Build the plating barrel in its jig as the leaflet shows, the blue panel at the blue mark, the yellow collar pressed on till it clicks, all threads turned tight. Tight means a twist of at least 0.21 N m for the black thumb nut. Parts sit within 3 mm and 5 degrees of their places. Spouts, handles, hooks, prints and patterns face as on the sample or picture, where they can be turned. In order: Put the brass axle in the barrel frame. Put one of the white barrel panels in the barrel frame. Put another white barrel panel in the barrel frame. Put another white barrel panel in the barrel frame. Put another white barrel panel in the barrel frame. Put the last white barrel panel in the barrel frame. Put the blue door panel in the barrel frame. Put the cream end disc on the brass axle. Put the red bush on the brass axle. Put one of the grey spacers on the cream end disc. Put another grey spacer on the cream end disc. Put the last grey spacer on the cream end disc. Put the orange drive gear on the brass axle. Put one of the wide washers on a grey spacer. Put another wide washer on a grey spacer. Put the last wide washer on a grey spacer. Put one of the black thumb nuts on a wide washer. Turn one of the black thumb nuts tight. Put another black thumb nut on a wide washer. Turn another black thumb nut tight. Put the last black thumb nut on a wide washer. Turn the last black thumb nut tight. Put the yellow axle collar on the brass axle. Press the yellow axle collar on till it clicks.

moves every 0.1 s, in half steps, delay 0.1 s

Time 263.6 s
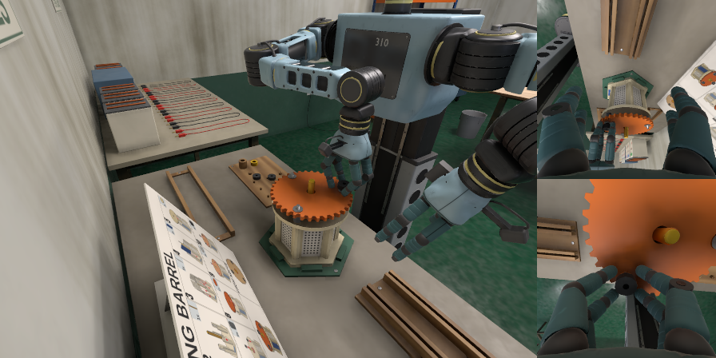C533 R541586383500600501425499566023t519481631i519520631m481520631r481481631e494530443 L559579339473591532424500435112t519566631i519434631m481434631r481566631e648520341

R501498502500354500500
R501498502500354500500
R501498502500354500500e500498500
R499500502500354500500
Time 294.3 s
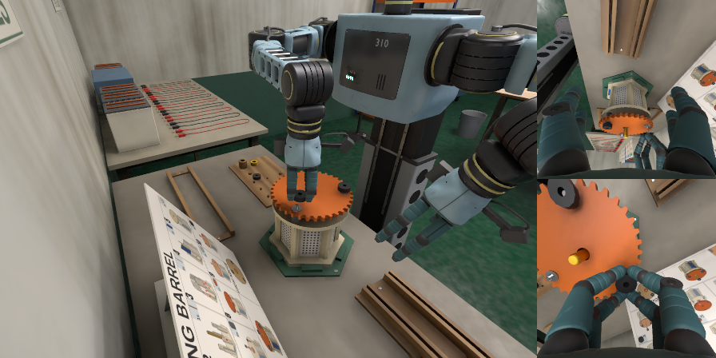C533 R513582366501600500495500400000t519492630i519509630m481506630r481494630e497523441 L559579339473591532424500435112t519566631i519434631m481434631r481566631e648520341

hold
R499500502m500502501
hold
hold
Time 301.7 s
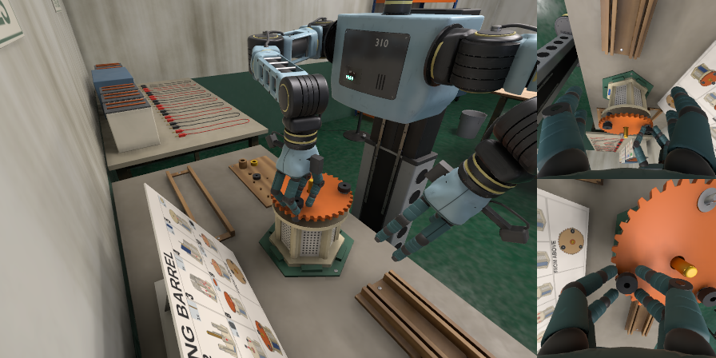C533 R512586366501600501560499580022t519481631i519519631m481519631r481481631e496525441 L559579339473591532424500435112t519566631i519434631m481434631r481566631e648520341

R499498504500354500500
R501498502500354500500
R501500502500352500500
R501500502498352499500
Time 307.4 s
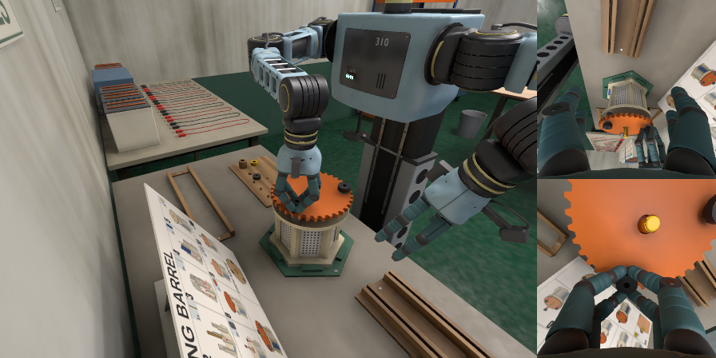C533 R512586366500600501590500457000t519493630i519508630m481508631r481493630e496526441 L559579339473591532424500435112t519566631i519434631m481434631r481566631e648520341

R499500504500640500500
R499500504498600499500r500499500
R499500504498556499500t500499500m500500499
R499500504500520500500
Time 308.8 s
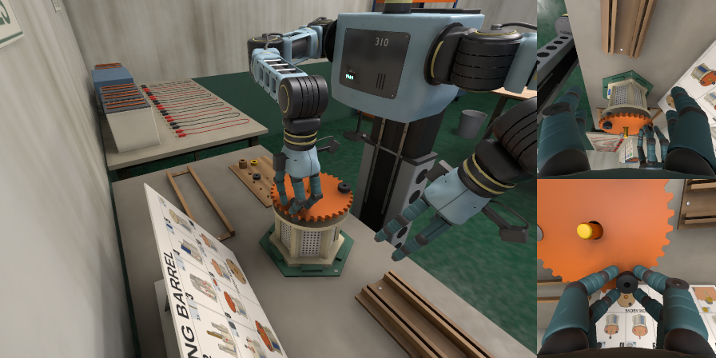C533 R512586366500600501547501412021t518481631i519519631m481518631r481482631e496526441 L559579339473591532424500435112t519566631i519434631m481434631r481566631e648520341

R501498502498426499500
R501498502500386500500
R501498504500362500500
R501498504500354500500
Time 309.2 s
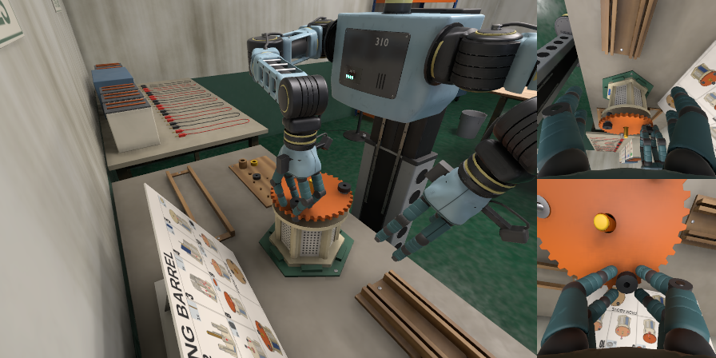C533 R512586366500600501579500439022t518481631i519520631m481519631r481481631e496526441 L559579339473591532424500435112t519566631i519434631m481434631r481566631e648520341

R501498502500352500500
R501500502500352500500
R501500502500354500500
R501500504500354500500
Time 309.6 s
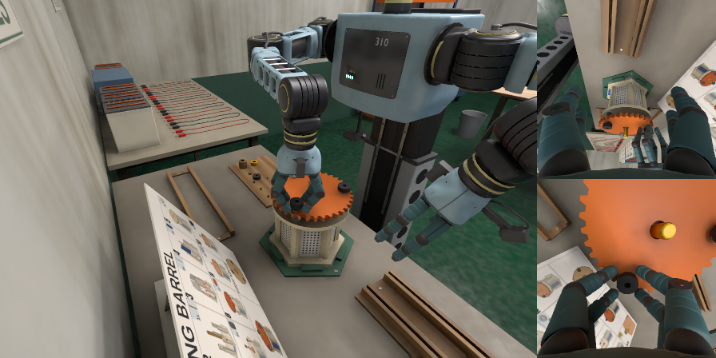C533 R512586366500600501598499518022t518481631i519519631m481519631r481481631e496525441 L559579339473591532424500435112t519566631i519434631m481434631r481566631e648520341

R501498504500352500500
R501498504500352500500
R501498502500352500500
R501498502500352500500
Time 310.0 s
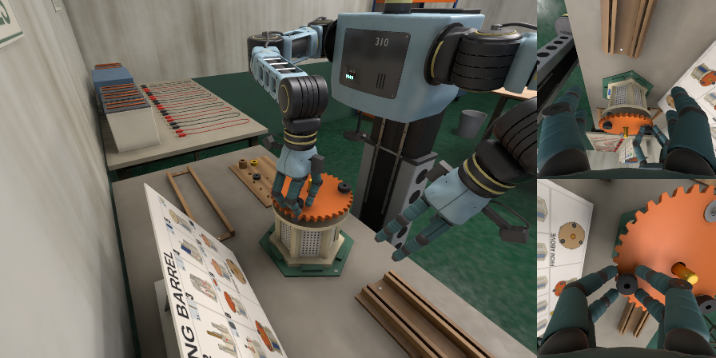C533 R512586366500600501552499586022t518481631i519519631m481519631r481481631e496525441 L559579339473591532424500435112t519566631i519434631m481434631r481566631e648520341

R499498502500352500500
R499498504500352500500
R499500504500352500500
R501500504500352500500
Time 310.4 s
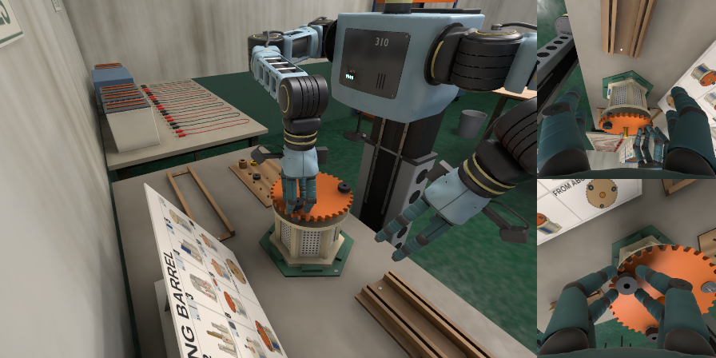C533 R512586366500600501470499595022t518481631i519519631m481519631r481481631e496525441 L559579339473591532424500435112t519566631i519434631m481434631r481566631e648520341

R501498502500354500500
R501498502500354500500
R501498502500352500500
R499498504500352500500
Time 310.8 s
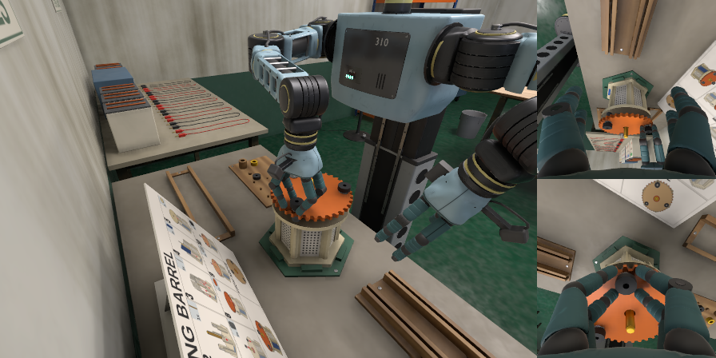C533 R512586366500600501409499541022t518481631i519519631m481519631r481481631e496524441 L559579339473591532424500435112t519566631i519434631m481434631r481566631e648520341

R499498504501352498500
R499498504501352498500
R501500502501352498500
R501500502500352500500
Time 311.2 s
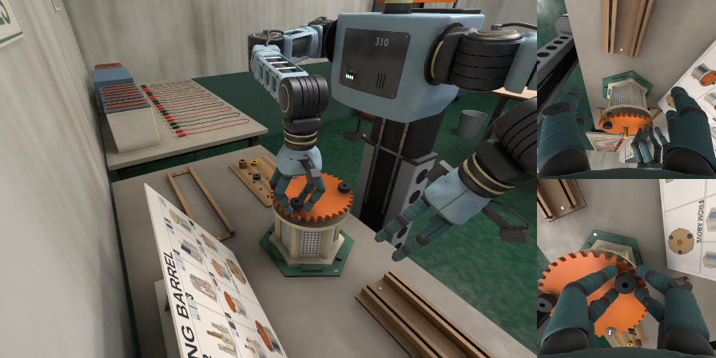C533 R512586366500600501409501459022t518481631i519519631m481519631r481481631e496524441 L559579339473591532424500435112t519566631i519434631m481434631r481566631e648520341

R501500502500354500500
R501498502500354500500
R501498502500352500500
R501498502500378500500
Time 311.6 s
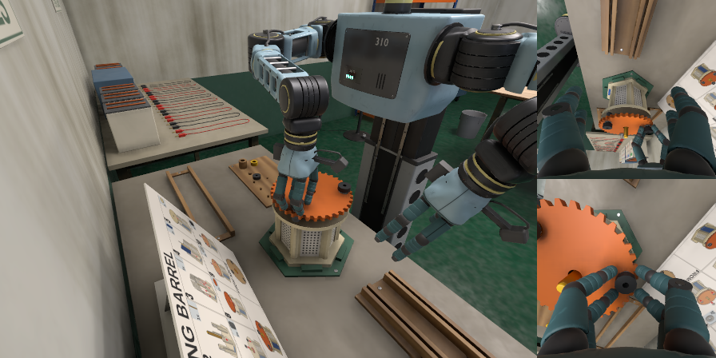C533 R512586366500600501470501405022t518481631i519519631m481519631r481481631e496524441 L559579339473591532424500435112t519566631i519434631m481434631r481566631e648520341

R501498504500422500500
hold
hold
hold
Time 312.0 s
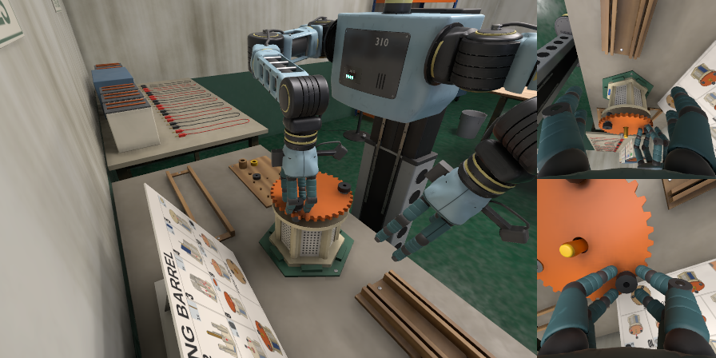C533 R512586366500600501514501401022t518481631i519519631m481519631r481481631e496524441 L559579339473591532424500435112t519566631i519434631m481434631r481566631e648520341

hold
Rt500505500i500495500m500495500r500505500
hold
Rt500505500i500495500m500495500r500505500
R501500502500502500500t500505500i500495500m500495500r500505500
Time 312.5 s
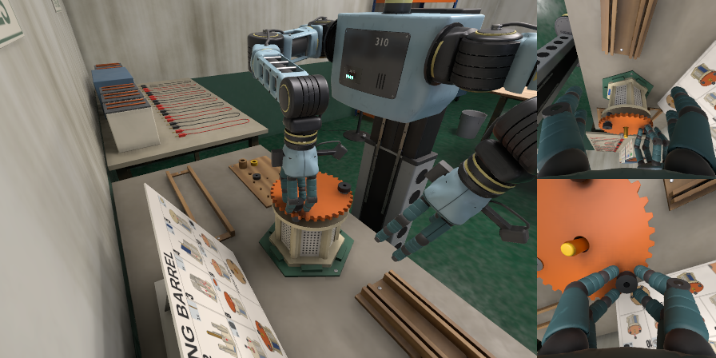C533 R512586366500600501514501401013t518485631i519515631m481515631r481485631e496524441 L559579339473591532424500435112t519566631i519434631m481434631r481566631e648520341

Rt500505500i500495500m500495500r500505500
R501500502500504500500t500503499i500494498m500494498r500505498
R501498502500508500500t500512494i500480490m500481490r500519490
R501498502500520500500t500514493i500478489m500480489r500521489
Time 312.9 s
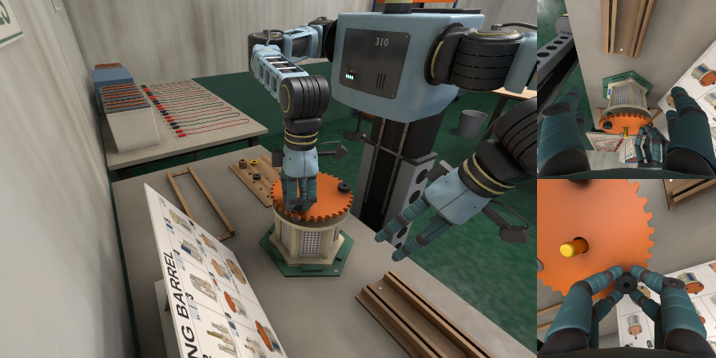C533 R512586366500600501512501401005t519490630i519511630m481508630r481491630e496524441 L559579339473591532424500435112t519566631i519434631m481434631r481566631e648520341

R501498502498556499500t500510496i500485493m500487494r500513494
R501496504498598499500t500510496i500484492m500486493r500513494
R501496504498628499500t500512494i500482490m500483491r500515492
R501496504500642500500t500513493i500479488m500481489r500518490
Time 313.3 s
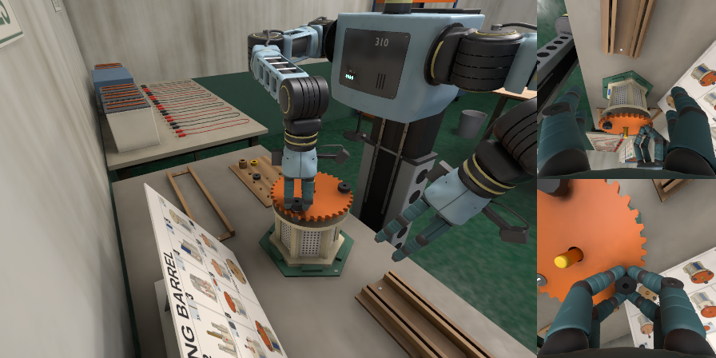C533 R512586366500600500477500403001t519491630i519509630m481506629r481494628e496524441 L559579339473591532424500435112t519566631i519434631m481434631r481566631e648520341

R501496502500646500500t499513493m500480488r500519488e505510497
R501496502500648500500t499514493i500479488m500477486r500521487
R501496502498648499500i500480489r500521488
R501496502498646501500t499513494i500481490m500479487r500520488
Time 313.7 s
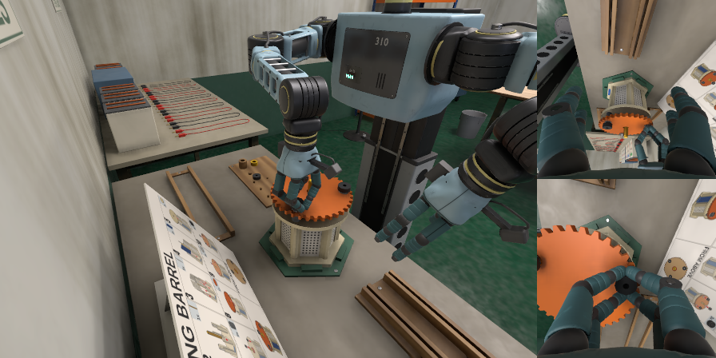C533 R512586366501600501413501451000t519493629i519505628m481506629r481495628e496525441 L559579339473591532424500435112t519566631i519434631m481434631r481566631e648519341

R501496502499646502500i500482490r500520489
R501496502499646502500
R499496502500648500500t499511495i500484491m500481489r500518490
R499496502498648499500t499510495i500486492m500482490r500516491
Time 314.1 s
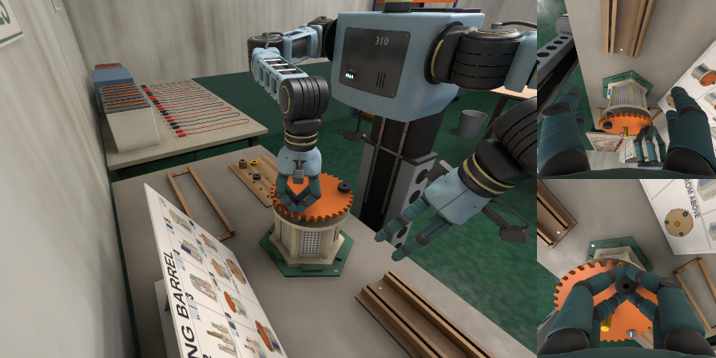C533 R512586366500600501405500532000t519493629i519506629m481506629r481495628e496526441 L559579339473591532424500435112t519566631i519434631m481434631r481566631e648519341

R499496502498648499500t499509496i500487494m500483491r500515492
R499496502499646502500t499508496i500488494m500484491r500514493
R499496502499646502500t499508497i501489495m500484492r500513494
R499498502499646502500t499507497i501490495m500485492r500512494
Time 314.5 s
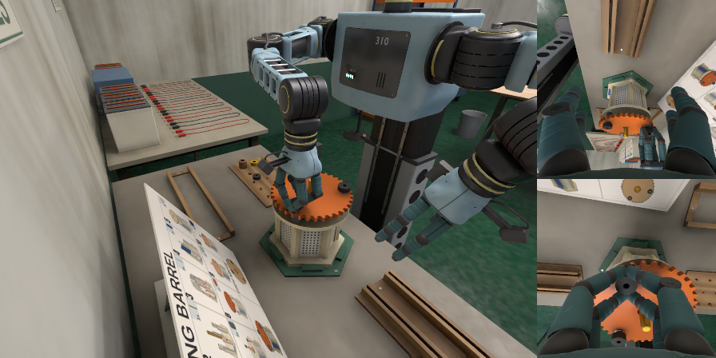C533 R512586366500600501460499592000t519493629i519506629m481506629r481494629e496526441 L559579339473591532424500435112t519566631i519434631m481434631r481566631e648519341

R499498502500648500500m500486492
R499498502500648500500t500505498i501492496m500487493r500510495
R499498502500648500500i501493497m500488494r500509496
R499498502499648502500t499504498i501494497m500489494r500508496
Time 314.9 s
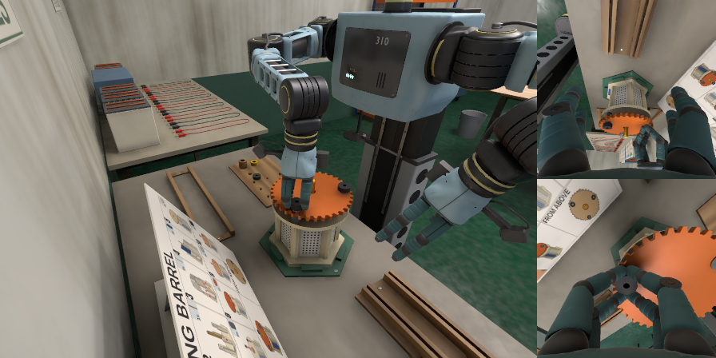C533 R512586366501600501542499591000t519493630i519507630m481506629r481494629e496526441 L559579339473591532424500435112t519566631i519434631m481434631r481566631e648519341

R499498502499646502500t499503499i501495498
R499498502500646500500i501495498m501490495r500507497
R499498502498646499500i501495498
R499498504498648499500t499503499i501496498r500506497
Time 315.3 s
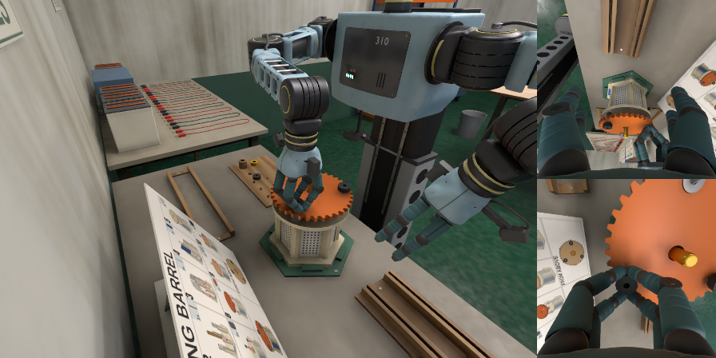C533 R512586366500600501596499529000t519492630i519507630m481507629r481494629e497526441 L559579339473591532424500435112t519566631i519434631m481434631r481566631e647519341

R499498502500648500500t499502499i501497499m501491496
R499498502500648500500i501497499m501492496
R499498502500648500500t499501499i501497499r500505497
R499498502500640500500i501497499
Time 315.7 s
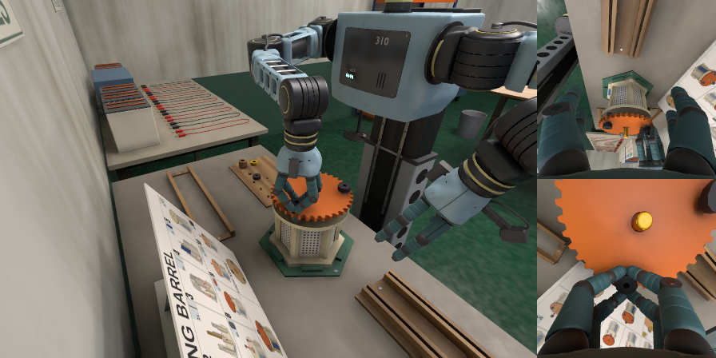C533 R512586366500600501586500448000t519492630i519508630m481507629r481494629e496527441 L559579339473591532424500435112t519566631i519434631m481434631r481566631e648519341

R499498502500600500500i501497499r500506497
R499498504500554500500t500505498i501495498m501489494r500509495
Rt500507498i501492497m501486493r500513494
Rt500507497i501491496m501485492r500514493
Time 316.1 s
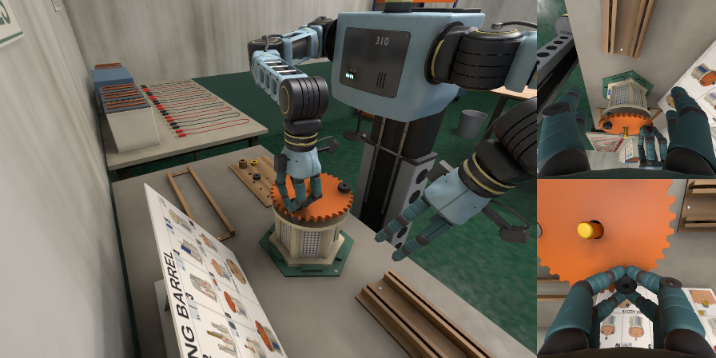C533 R512586366501600501546501411000t519492630i519507630m481506629r481494629e496527441 L559579339473591532424500435112t519566631i519434631m481434631r481566631e648519341

Rt499505498i501493497m501487493r500512494
Rt499503499i501496499m501490495r500506498
Rt500501500i501498499m500495498r500503499
Rt501500500i500499500m500499500r500501500
Rt500498500i500502500m500502500r500498500
Rt500496500i500504500m500504500r500496500
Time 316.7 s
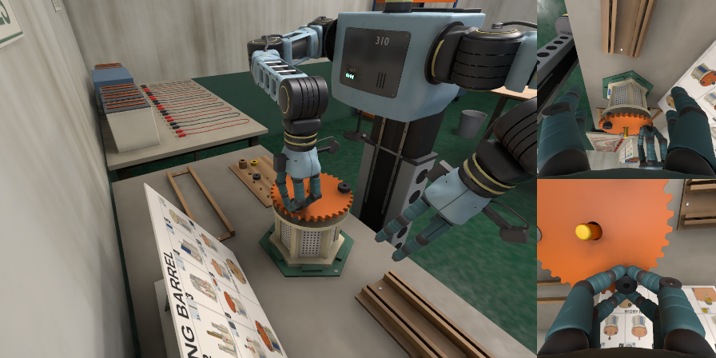C533 R512586366501600501546501411000t520492630i519508630m481507630r481493629e496527441 L559579339473591532424500435112t519566631i519434631m481434631r481566631e648519341

R501498502499498502500t499491500i500510500m500509500r500490500
R501498502499494502500t499489500i500512500m500512501r500487501
R501498502500468500500t499493500i500512500m500511501r500488501
R501500502500426500500i500507500m500505501r500495501
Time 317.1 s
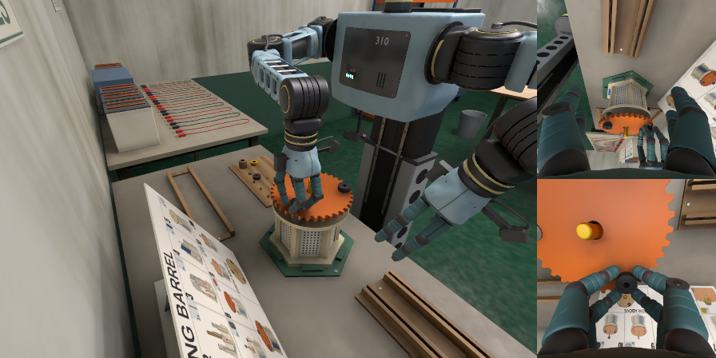C533 R512586366500600501550501414021t519481630i519519630m481518630r481482630e497527441 L559579339473591532424500435112t519566631i519434631m481434631r481566631e647519341

R501500502500386500500t500500501i500501501r500499501
R501498504500364500500
R501498504500356500500i500498501
R501498504500352500500
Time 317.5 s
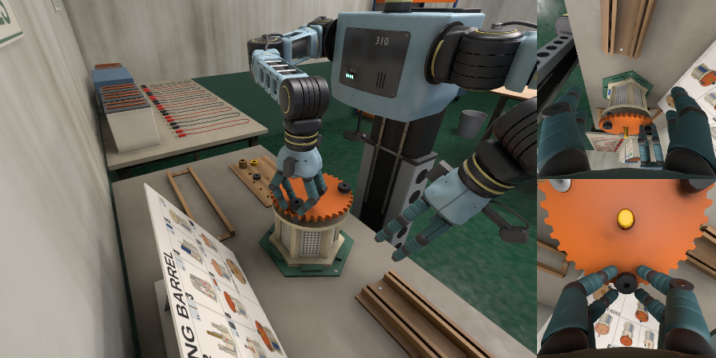C533 R512586366500600501594500466023t519481631i519520631m481519631r481481631e496526441 L559579339473591532424500435112t519566631i519434631m481434631r481566631e648519341

R501500502500352500500i500499500
R501498502500352500500
R501498502500354500500
R499498502500352500500
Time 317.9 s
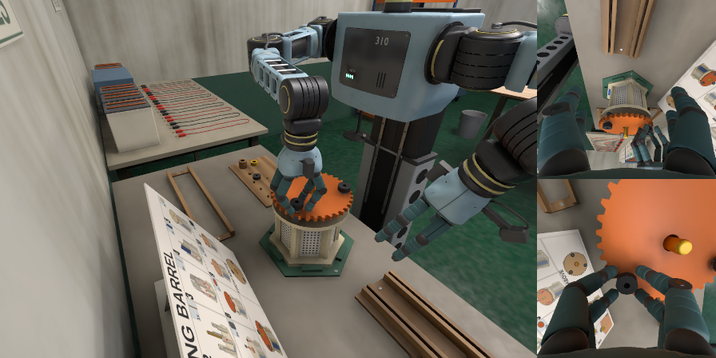C533 R512586366500600500588500548022t519481631i519519631m481519631r481481631e496526441 L559579339473591532424500435112t519566631i519434631m481434631r481566631e648519341

R499498504500352500500
R499498504500352500500
R501498504500354500500
R501500502500354500500
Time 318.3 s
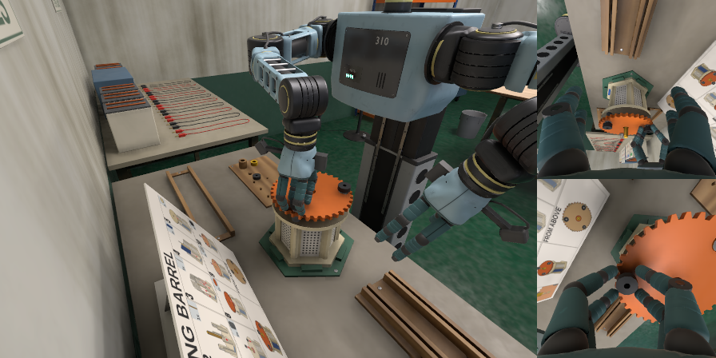C533 R512586366500600501523499597022t519481631i519519631m481519631r481481631e496525441 L559579339473591532424500435112t519566631i519434631m481434631r481566631e648519341

R501500502500354500500
R501500502500352500500
R501498504500352500500
R501498504500352500500
